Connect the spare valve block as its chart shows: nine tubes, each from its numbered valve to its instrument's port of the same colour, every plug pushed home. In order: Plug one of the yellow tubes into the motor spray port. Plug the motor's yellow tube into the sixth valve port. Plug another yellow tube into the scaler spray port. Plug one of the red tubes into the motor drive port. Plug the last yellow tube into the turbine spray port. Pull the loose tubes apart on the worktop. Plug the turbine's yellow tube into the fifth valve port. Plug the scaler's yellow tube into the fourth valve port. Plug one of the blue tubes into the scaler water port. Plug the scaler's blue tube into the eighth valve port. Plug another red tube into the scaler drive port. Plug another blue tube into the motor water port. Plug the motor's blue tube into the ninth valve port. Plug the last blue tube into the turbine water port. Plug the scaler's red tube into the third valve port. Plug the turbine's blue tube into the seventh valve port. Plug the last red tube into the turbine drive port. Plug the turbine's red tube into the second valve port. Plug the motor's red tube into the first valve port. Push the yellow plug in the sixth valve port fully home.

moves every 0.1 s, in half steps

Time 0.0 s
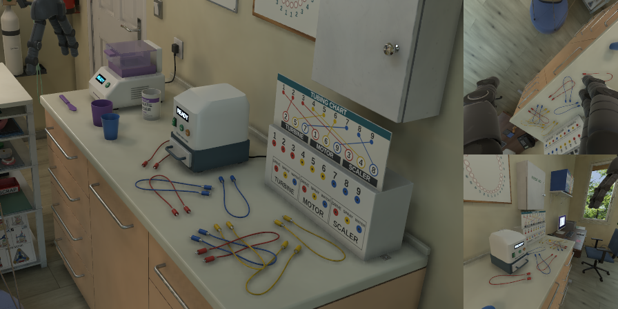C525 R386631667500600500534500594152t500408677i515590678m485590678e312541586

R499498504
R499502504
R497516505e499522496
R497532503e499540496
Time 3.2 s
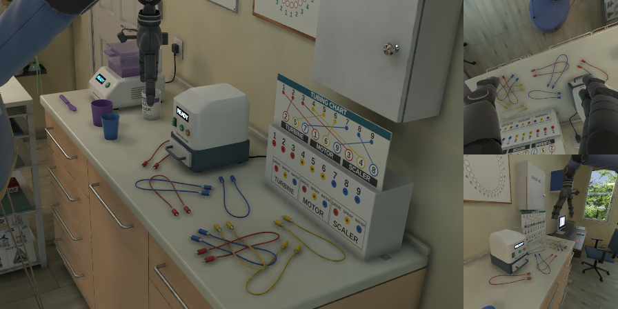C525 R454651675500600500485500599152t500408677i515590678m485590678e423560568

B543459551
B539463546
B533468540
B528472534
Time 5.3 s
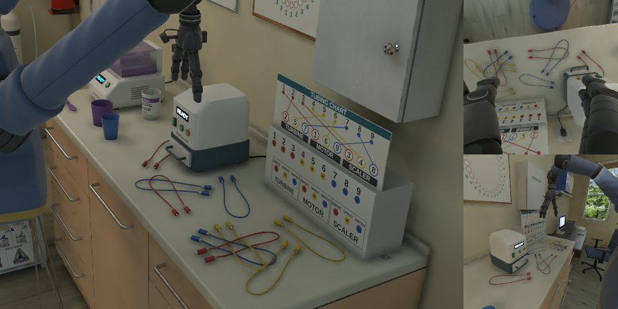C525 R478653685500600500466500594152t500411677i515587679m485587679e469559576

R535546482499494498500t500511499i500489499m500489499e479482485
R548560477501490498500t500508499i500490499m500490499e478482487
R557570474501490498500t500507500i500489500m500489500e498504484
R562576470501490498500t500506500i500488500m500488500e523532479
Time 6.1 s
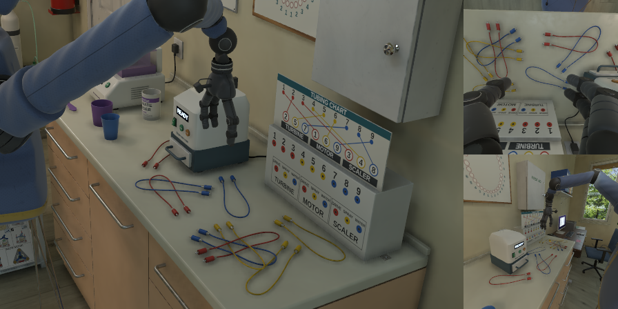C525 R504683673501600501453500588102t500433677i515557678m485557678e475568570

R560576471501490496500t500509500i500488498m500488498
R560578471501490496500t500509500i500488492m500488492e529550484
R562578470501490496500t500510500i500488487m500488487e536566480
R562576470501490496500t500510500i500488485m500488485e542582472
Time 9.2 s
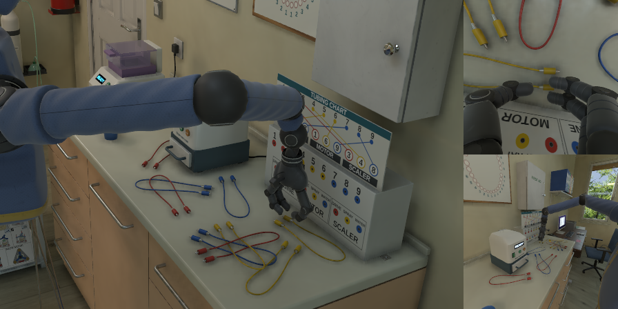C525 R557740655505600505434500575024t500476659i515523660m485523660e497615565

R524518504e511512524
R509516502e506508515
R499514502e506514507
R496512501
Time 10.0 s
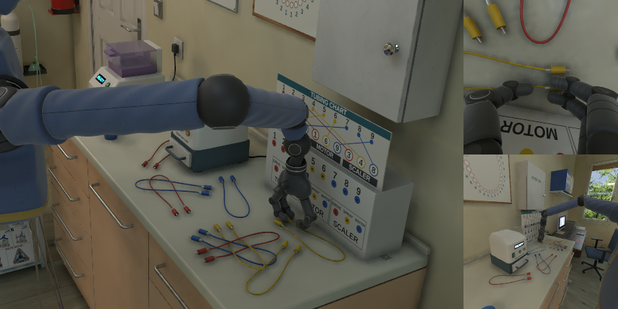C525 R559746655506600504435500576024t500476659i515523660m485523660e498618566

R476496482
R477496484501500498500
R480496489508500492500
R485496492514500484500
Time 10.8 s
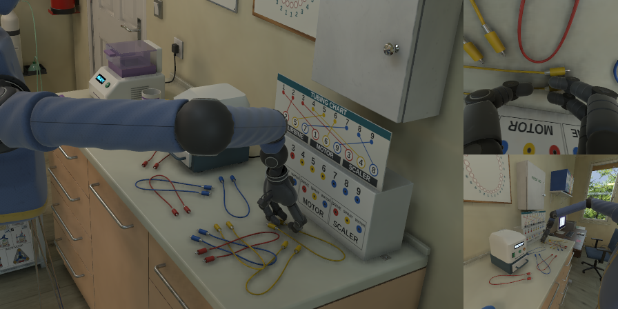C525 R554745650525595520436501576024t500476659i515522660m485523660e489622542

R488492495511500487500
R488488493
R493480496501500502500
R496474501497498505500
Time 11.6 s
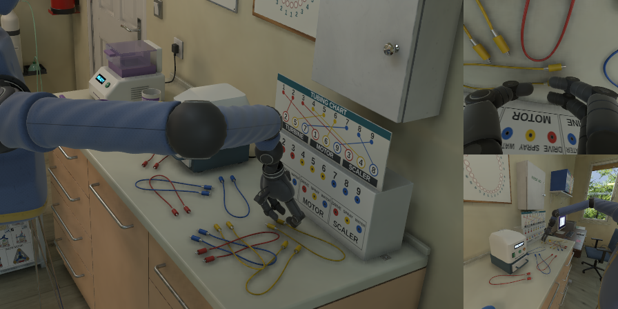C525 R552740649526594522435500576024t500476659i515522660m485523660e487621537

hold
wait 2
R499496502
hold
R499496502
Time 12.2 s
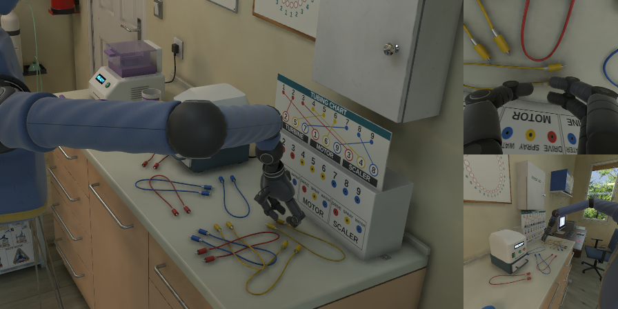C525 R552740649526594522435500576024t500476659i515522660m485523660e487621538

hold
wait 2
R496492501498492501500
R495486504499484502500
R494478508497470505500e499486504
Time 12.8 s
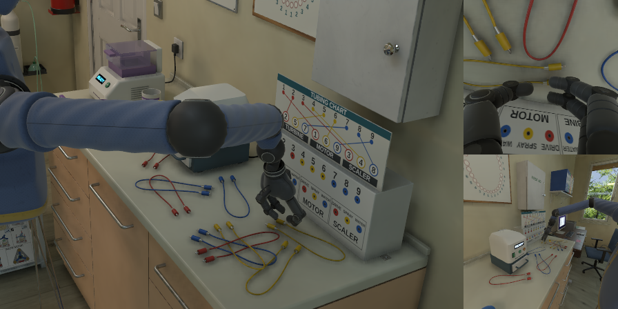C525 R552739649524594523431500572024t500476659i515522660m485523660e487621538

R492472510494454508500e502476514
R492468515492438510500
R488470518489428511500e522496544
R489476520486422510500
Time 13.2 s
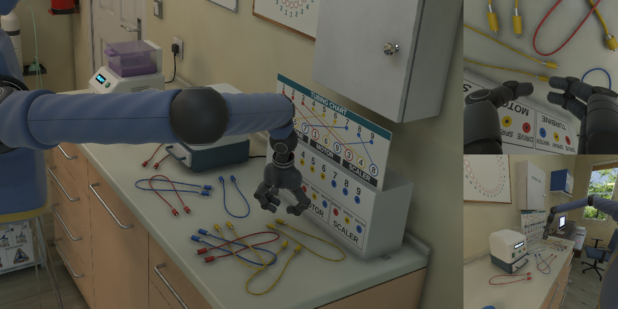C525 R550733652507597524407498536024t500476659i515523660m485523660e488616543

R487486520484418509500
R487494522483418505500
R486502525480418503500e535486598
R484512523482422501500
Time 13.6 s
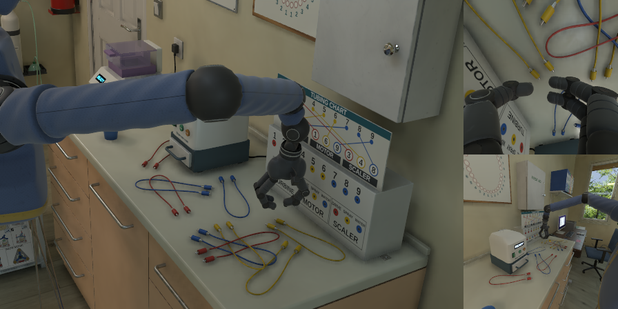C525 R547732656491599511403494475024t500476659i515523660m485523660e495610562

R485520521483424498500
R486520516484434496500
R487518514486448495500
R490512509491466496500
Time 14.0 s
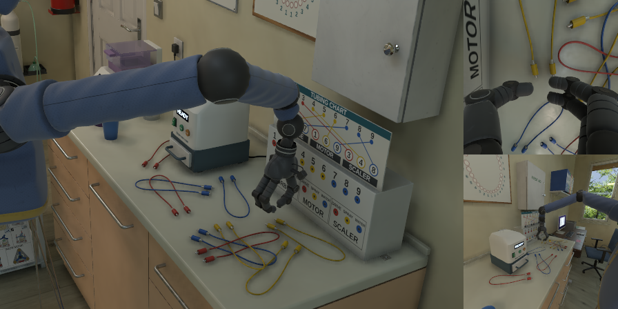C525 R545737659491600495427490433024t500476659i515523660m485523660e498607578

R493508506495478497500
R495502504498490499500
hold
hold
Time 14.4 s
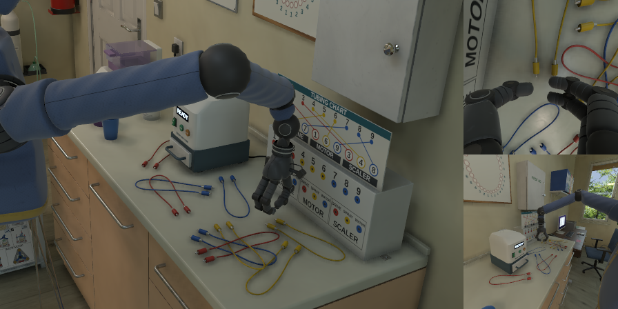C525 R544738660493599492434489426024t500476659i515523660m485523660e499606582

hold
R499498502
hold
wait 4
R496496499
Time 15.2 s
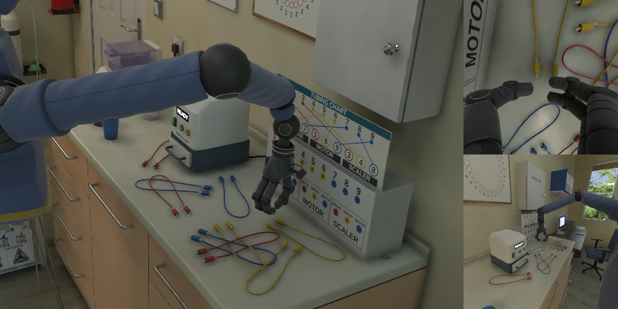C525 R544738660493599492434489426024t500476659i515523660m485523660e499606582

hold
hold
hold
R505500496500498500500t500501499
R514502492500494500500t500505498i500496499m500496499
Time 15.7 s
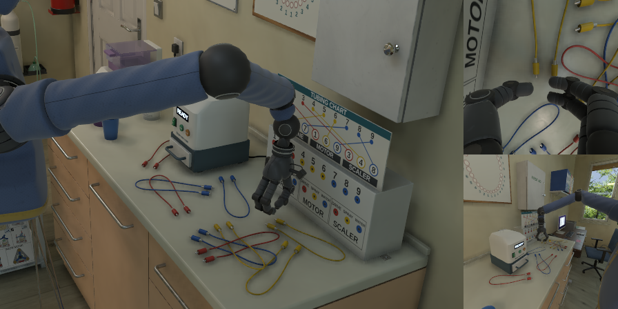C525 R545739660493599492434489426024t500476659i515523660m485523660e499606582

R527508484500488500500t500502499i500499500m500499500e506520498
R535512478502486499500t500505498i500496499m500496499e510536491
R533516478502486499500t500500501i500499501m500499501e511536493
R525518485499488498500t500502499i500498499m500497499e507522504
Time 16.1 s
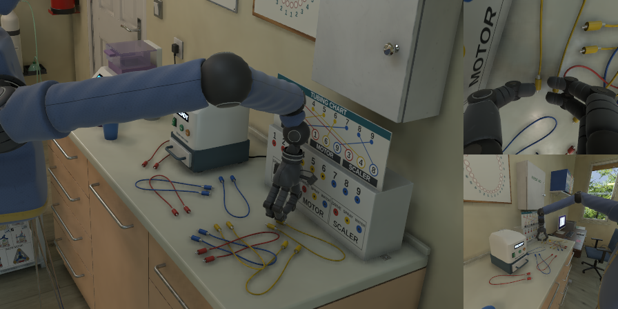C525 R552742655493599492442490419017t500480657i515519659m485520659e500611580

R514516492499494498500t500498502i500501501m500501501e507516509
R504516499t500499501i500500501m500500501
R498516501i500500501
R498514501
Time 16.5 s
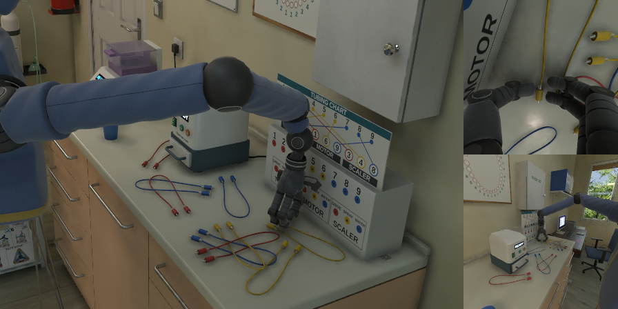C525 R554746654494599492444490418018t500479658i515520660m485520660e501613581

R498506501
R498500501
Rt500504500i500496500m500496500
Rt500505500i500495500m500495500
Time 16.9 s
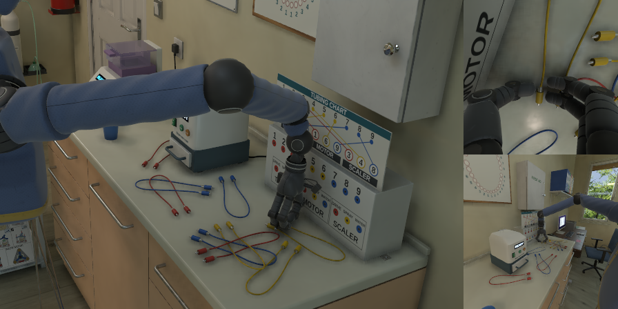C525 R554747654494599492444490418016t500480658i515519660m485519660e501614581

Ri500495500m500495500
Rt500504500i500495500m500495500
Rt500503500i500495500m500495500
Rt500503500i500495500m500495500
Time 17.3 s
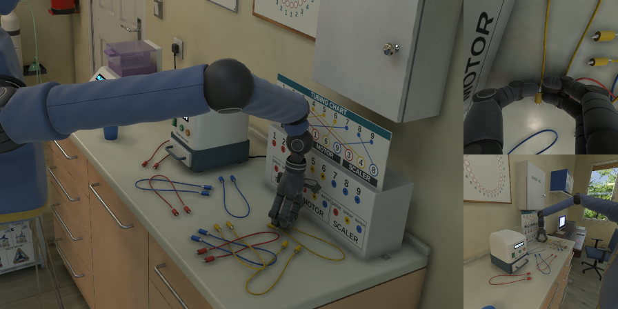C525 R554747654494599492444490418005t500485659i515512660m485512660e501614581

Rt500499500i500495500m500501500
Rt500502498i500499499m500498499
Rt500508495i500495496m500493496
Ri500495497
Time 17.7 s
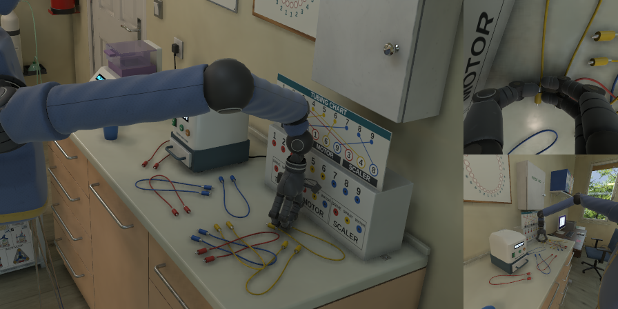C525 R554747654494599492444490418002t500486658i515509659m485512660e501614581

Rt500509495i500495497
Rm500492496
Rt500509495i500495498m500491496
Rt500510494
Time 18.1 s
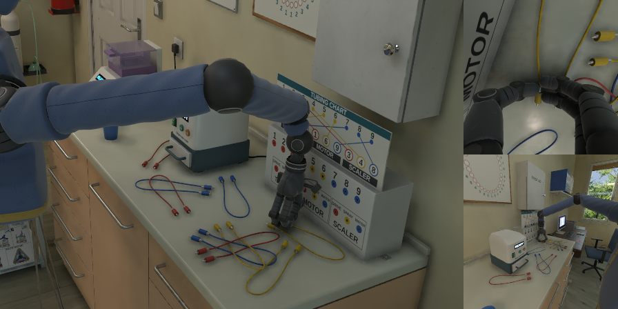C525 R554747654494599492444490418000t500486659i515507658m485512660e501614581

hold
Rt500511493i500495497m500489495
hold
Rt500512493i500494497m500488495
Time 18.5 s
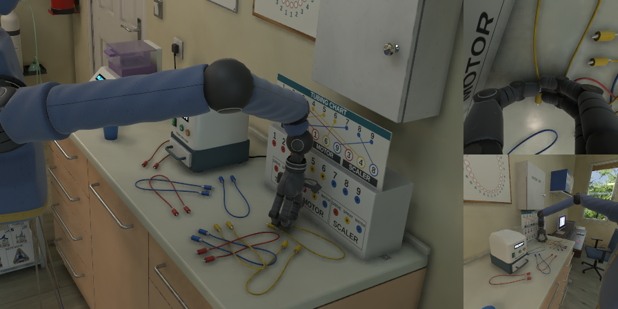C525 R554747654494599492444490418000t500487659i515506659m485512660e501614581

R496494501
R496488501t500513492i500493496m500487494
R499474502
R499458502t500514491i500492496m500485493
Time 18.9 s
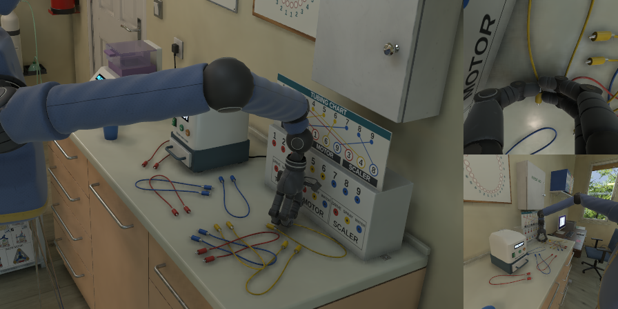C525 R554745654494599492444490418000t500487659i515505658m485512661e500612580

R496442501
R494430500500504500500t500515490i500492495m500484492
R491428496500516500500
R488438495500532500500e489480482
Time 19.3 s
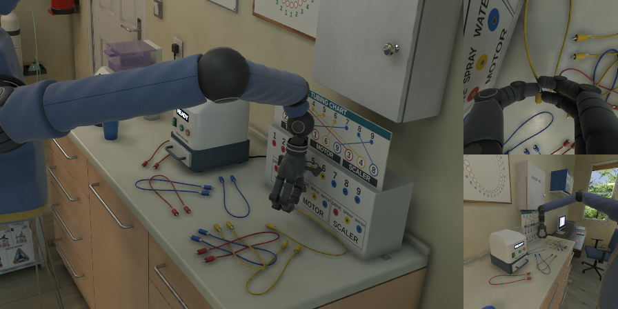C525 R554731654494600493439491421000t500487660i515504659m485512661e498606577

R487452491502550499500e490492472
R485468490504564499500
R487480489504574499500
R492488492504582499500
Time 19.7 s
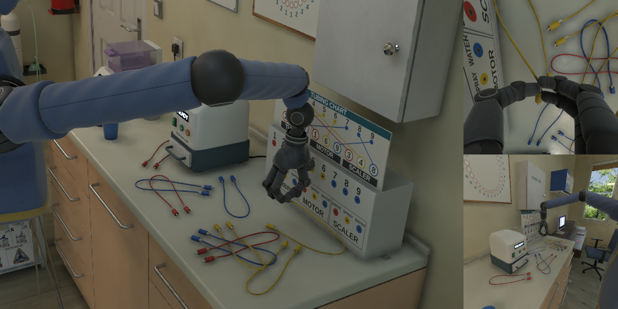C525 R551724651493600498410493456000t500487660i515503658m485512661e495606568

R497490497503586497500e498528463
R502490501501586496500e498524471
R506488507501586496500e499520480
R510490506501586496500e501518487
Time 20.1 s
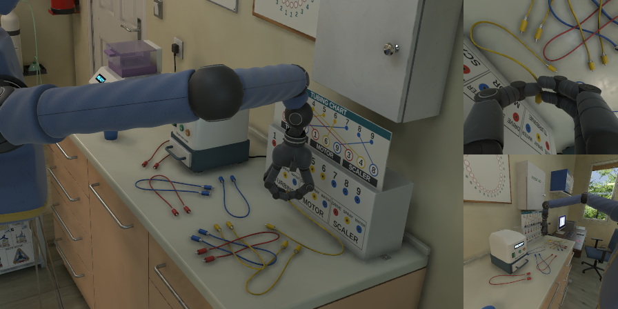C525 R552723651497600504402496520000t500487660i515503658m485512661e495611561

R512490505501584496500e498496499
R514492506501580496500e500492506
R515496510499568496500e508508512
R518502512499554496500e510514514
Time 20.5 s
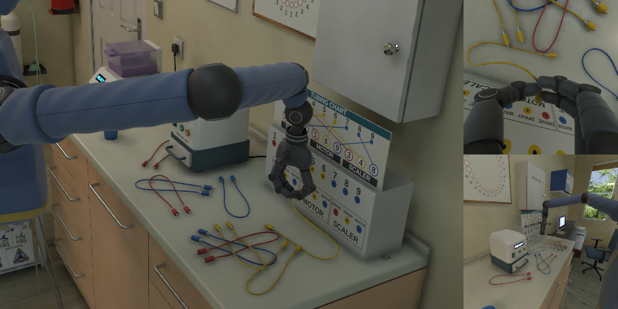C525 R556722653502600504430499571000t500487660i515503658m485512661e495610561

R518510512499536496500
R518514512499520498500
R516516512499510498500
R513514511
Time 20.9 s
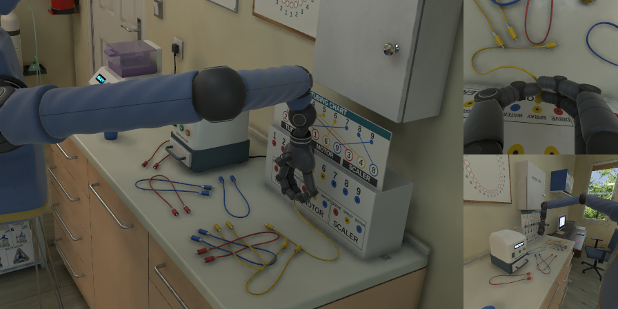C525 R560725655504600503445500584000t500487660i515503658m485512661e497613565

R508508508
R503504503
R499500502
hold
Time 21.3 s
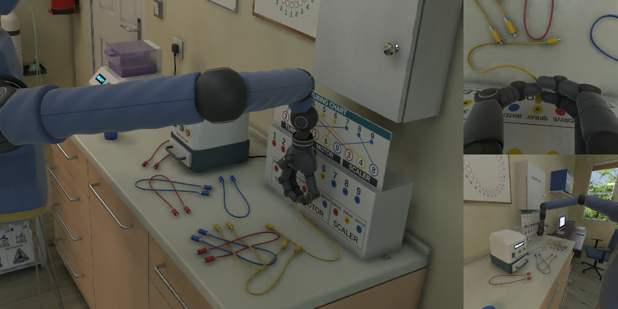C525 R562727656505600503445500584000t500487660i515503658m485512661e497614567

hold
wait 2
R501498504
R505498505
R508500508
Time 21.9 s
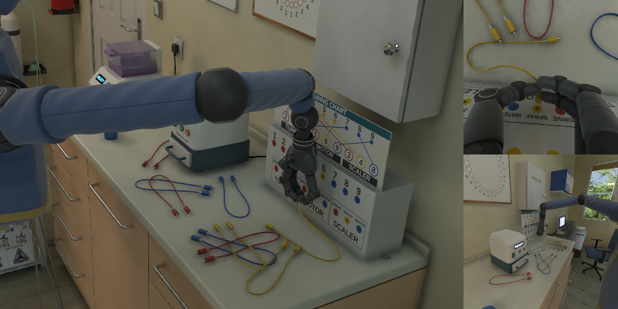C525 R563727657505600503445500584000t500487660i515503658m485512661e498614568

R510500508
R508498508500500500500
R507496509
R506496507
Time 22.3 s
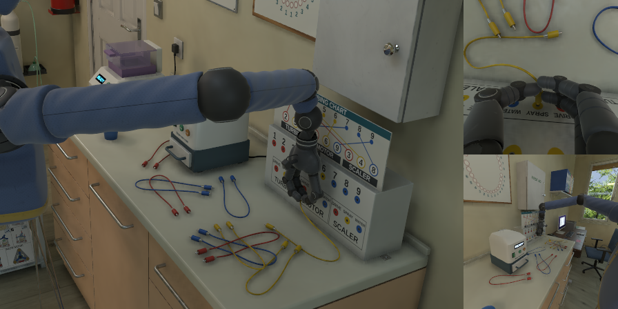C525 R565728658504600503445500584000t500487660i515503658m485512661e499615570

R505496505
hold
hold
hold
hold
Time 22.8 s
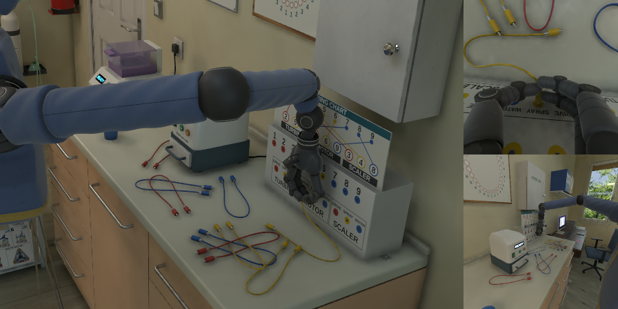C525 R566728658504600503445500584000t500488660i515503658m485512661e499615571

R501496504
R503496503500502500500
R504496505
R507496509
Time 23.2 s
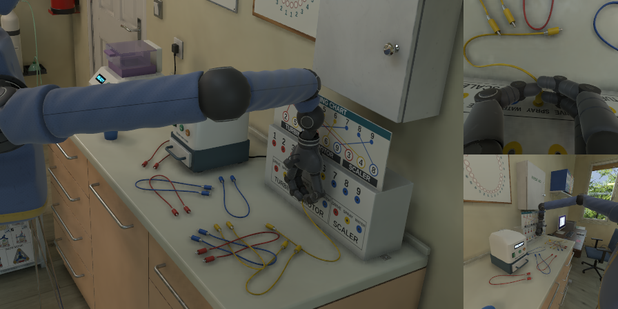C525 R566728659504600503446500584000t500488659i515503658m485512661e499615572

R511496509
R511496509
R508496508
hold
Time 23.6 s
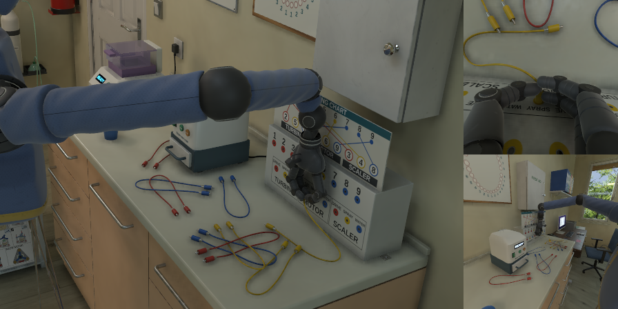C525 R568728659504600503446500584000t500488659i515503658m485512661e500615573

hold
R498498501
hold
hold
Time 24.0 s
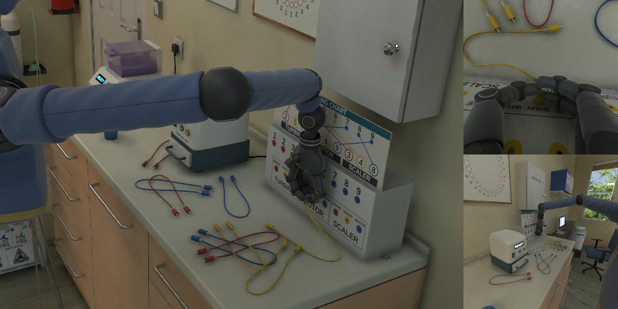C525 R567728659504600503446500584000t500488659i515503658m485512661e500615572

hold
R496496501
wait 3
R498496501t500515490
R503496503t500510493i500499498m500489494
